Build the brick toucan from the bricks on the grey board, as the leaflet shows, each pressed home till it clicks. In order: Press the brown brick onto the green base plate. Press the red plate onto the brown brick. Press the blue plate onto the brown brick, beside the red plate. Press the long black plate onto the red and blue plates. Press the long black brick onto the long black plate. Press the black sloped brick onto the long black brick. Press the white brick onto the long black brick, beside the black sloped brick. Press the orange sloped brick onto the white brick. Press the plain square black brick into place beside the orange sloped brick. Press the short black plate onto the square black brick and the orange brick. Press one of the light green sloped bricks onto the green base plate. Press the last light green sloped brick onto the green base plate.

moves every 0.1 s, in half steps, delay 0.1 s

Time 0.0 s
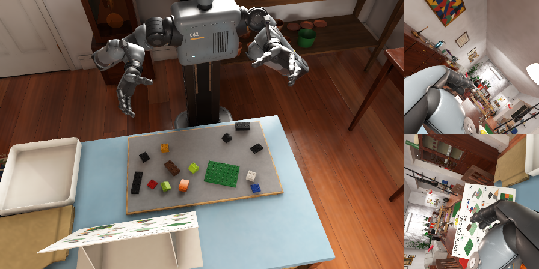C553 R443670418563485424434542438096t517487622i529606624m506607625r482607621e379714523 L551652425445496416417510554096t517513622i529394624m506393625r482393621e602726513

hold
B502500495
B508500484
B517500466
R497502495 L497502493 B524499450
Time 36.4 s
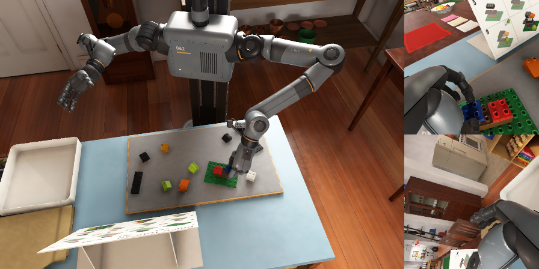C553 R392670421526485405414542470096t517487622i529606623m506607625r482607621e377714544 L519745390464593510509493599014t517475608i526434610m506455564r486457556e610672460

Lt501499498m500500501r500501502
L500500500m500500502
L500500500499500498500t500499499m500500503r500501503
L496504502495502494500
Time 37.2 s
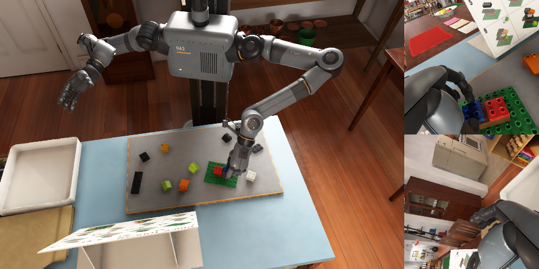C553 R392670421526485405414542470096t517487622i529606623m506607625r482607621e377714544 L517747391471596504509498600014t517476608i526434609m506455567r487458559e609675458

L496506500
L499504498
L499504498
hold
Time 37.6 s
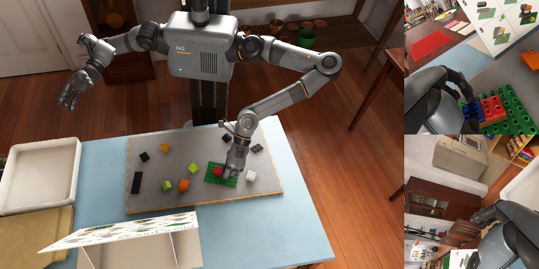C553 R392670421526485405414542470096t517487622i529606623m506607625r482607621e377714544 L516748391475597501509501600014t517476608i526434609m506455567r487458559e609677456

L502502499
L502502499
L499502498
hold
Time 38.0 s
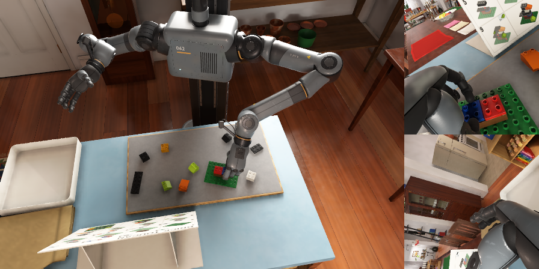C553 R392670421526485405414542470096t517487622i529606623m506607625r482607621e377714544 L516749391475597502509501600014t517476608i526434609m506455567r487458559e609677456

L500502500
hold
hold
L500506500t501496499i500506498
L500510500t501493498i499509496
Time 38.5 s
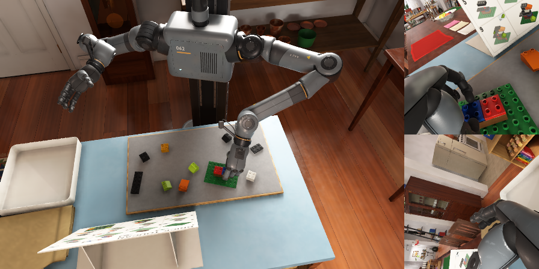C553 R392670421526485405414542470096t517487622i529606623m506607625r482607621e377714544 L516749391475597501509501600014t517476608i526434609m506455567r487458559e609678456

L500516500t501490497i499512495m500500498r500499499
L500520500t502488496i499513494r500499498
L500524500t502487495i499515493m500500497
L500528500t502485495i499517492r500500498
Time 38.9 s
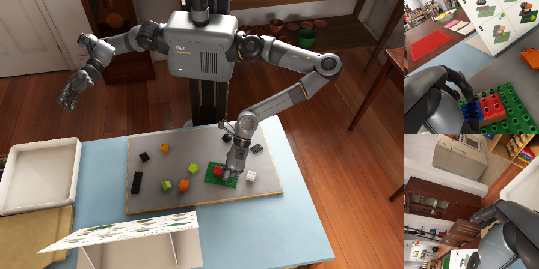C553 R392670422526485405414542470096t517487622i529606623m506607625r482607621e377714544 L516750391475597501509501600014t517475607i526434609m506455565r487458559e608679455

L502528499t502484495i499517491
hold
hold
L502514499t501492498i499510497
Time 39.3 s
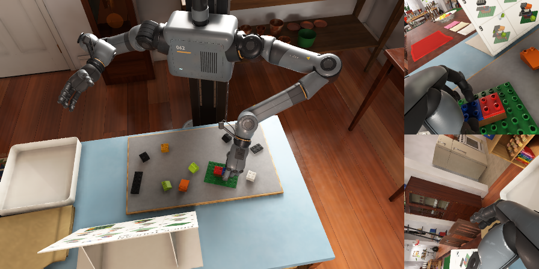C553 R392669422526485405414542470096t517487622i529606623m506607625r482607621e377714544 L516750391475597500509502600014t517475607i526433609m506455564r486458557e608679455

L502504499t501500500i500500501
L502502499t500501500i500499501
Lt500502500i500498500
L500502500t500503500i500497500
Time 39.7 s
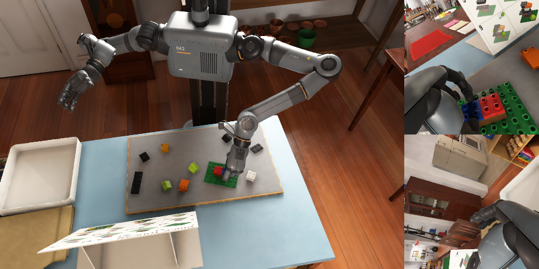C553 R392670421526485405414542470096t517487622i529606623m506607625r482607621e377714544 L516750391475597502509501600015t517476607i526433609m506455564r486458557e608679456

Lt500504501i500497500
Lt500506500i501492500m500501504r500501504
Li501494500m500500506r500501505
Lt500503500m500500506r500501505
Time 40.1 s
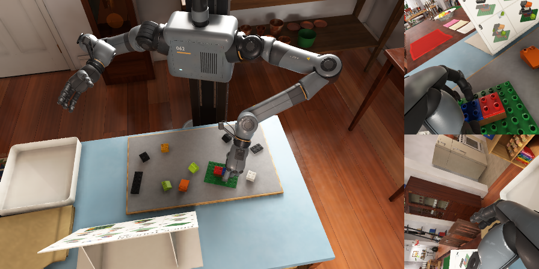C553 R392670421526485405414542470096t517487622i529606623m506607625r482607621e377714544 L516751391475597502509501600021t517480608i526429609m506456564r487458557e608679455

Lm500500506r500501505
Rm500491501r500497501 Lm500500505r500501505
Rm500466493r502477499 Lm500500504
Ri500499500m500445472r505443481
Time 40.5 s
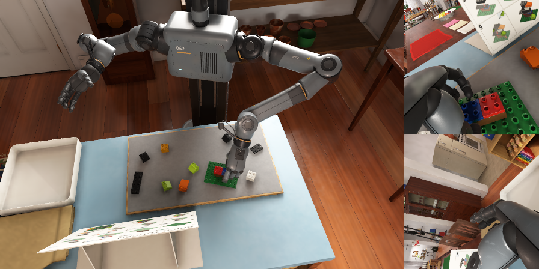C553 R392670421526485405414542470096t517487622i529606623m506605625r482606621e377714544 L516751391475597502509501600026t517483607i527425609m506456572r487460564e608679455

Rm500450457r505440456 Lr500500501
Rm500472462r503460450
hold
Rr500498487
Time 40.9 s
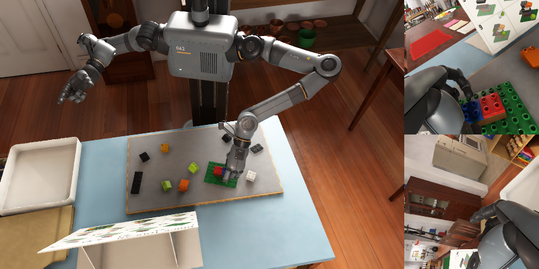C553 R392670421526485405414542470072t517487622i529605624m506546586r487541583e377714544 L516751391475597502509501600026t517483607i527425609m506456574r487460566e608679455

Rm500499494r500500495
R501502497t500504501i499491501r500501497 L500498500
R506510493504500500500t500509502i499486502m500500497 L502492499
R510522484510500502500t500511501i499484497 L506482499499498503500
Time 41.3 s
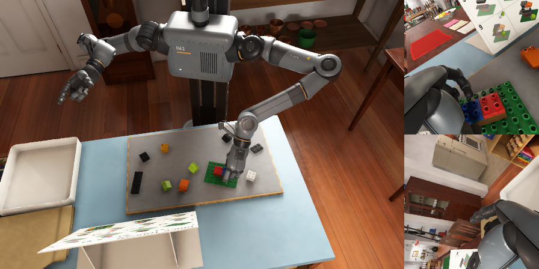C553 R392670421526485405414542470069t517488622i529603624m506544576r487540568e377714544 L516750391475597502509501600026t517483607i527425609m506456574r487460567e608679455

R520536471515500504500t500512500i499487492r500500499 L516470497500494504500
R527550459520500506500t500511495i499488486 L531460495501488506500
R534564451526502508500t500512488i499490487 L549450492501480511500
R537570447530502508500t500512485i500497493 L564444490500474515500
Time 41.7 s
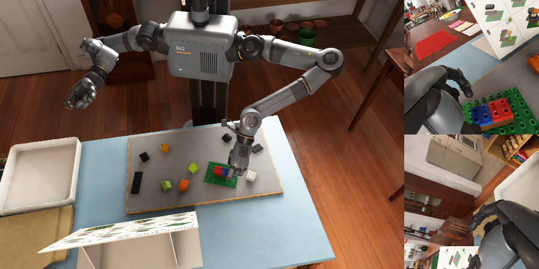C553 R396678415526496404413543475044t517503623i527582617m506544575r487540567e373709539 L520744390472596500505501600026t517483607i527425609m506456574r487460567e610674459

R539568451533500509500t500510488i500497497 L575442490499472516500
R537564456535500508500t500503502i500496499m500500499 L578442488499470516500
R533560462536502510500t500497503i500500499m500499500e488468413 L580442487498468519500
R530558466536502510500t500500499i500499499m500499500e497498413 L578442488498468519500
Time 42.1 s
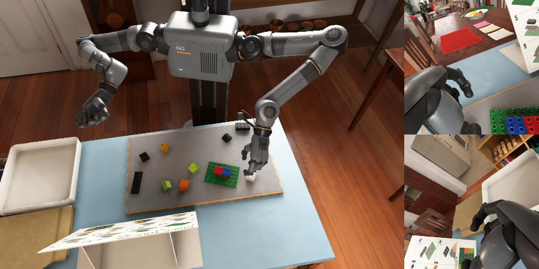C553 R404693405525520405410542485028t517516609i527576609m506544575r487540567e366695523 L535732387462592493484501599026t517483607i527425609m506456574r487460567e613660474

R531558468537502509500t501509494i500494498m500500498r500500498e506516409 L579442490497470517500
R534558469537500509500t501516494i499487496m500500497r500500497 L579442490494468516500e489464567
R536554468536500507500t500497499i500501501m500500499r500500499 L578444488492468517500
R536556468536500507500t499497500i500505502m500500502r500500502 L580442487492468517500
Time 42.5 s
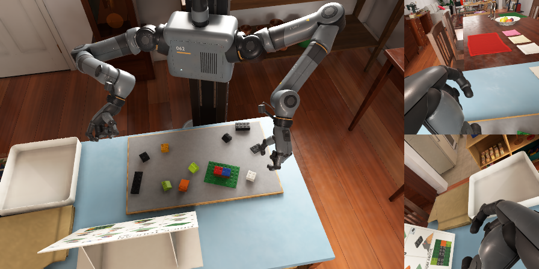C553 R409707398521546413407537497018t518522608i526570607m506544573r487540565e368697504 L551719384454586480461500592026t517483607i527425609m506456574r487460567e611649489

R535556466536502510500t500493501i501508503 L578442488492468515500
R534554469536502510500t500498500e528490418 L573444490491470513500
R534552473536502507500e528470423 L568450490492472511500
R529548478536502507500e531466428 L558458491492478511500
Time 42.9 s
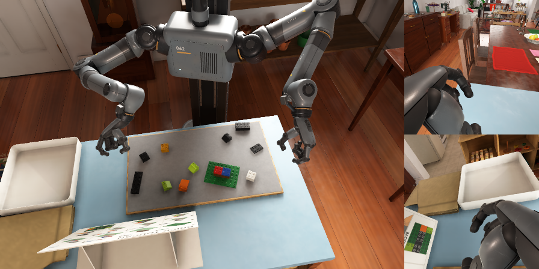C553 R417720392516568429405530508025t518517608i527575609m506544575r487540567e374699485 L568707381451579463440500580026t517483607i527425609m506456574r487460567e608644501

R528544480536502505500e537472432 L540472495494484507500
R526542481534502506500e541480437 L523484498497490504500
R527542483535502508500e543480440 L510490498498496501500
R528542485535502508500e546482443
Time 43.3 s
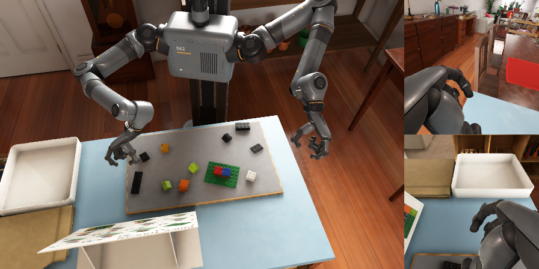C553 R423730388510585449404522516026t517517608i527575609m506544575r487540567e381693470 L577700379452575454431500572026t517483607i527425609m506456574r487460567e606643505

R528540485535500508500e550484446
R526538486533498509500e552482450
R523534487528498509500e553480453
R519530489523500507500e547482463
